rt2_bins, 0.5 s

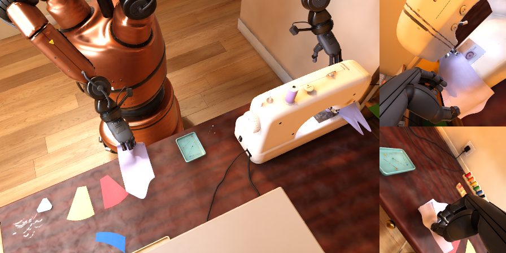R 401 272 819, 2 0 -100, 61 79 1, 0, tips 14 30 104, 17 42 105, 4 40 106, -11 38 102. L -60 787 887, -1 1 -100, -55 -84 0, 42, tips 12 -12 104, 18 -67 105, 3 -67 105, -10 -68 102. Camera 737 663 1635, -48 -24 -85, -35 93 -7

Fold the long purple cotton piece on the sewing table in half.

0 112 107 140 128 128 128 255 127 125 129 128 130 129 128 129 129 128 128 128 128 128 128 128 128 128 120 128 128 128 128 128 128 128 128 128 128 128 128
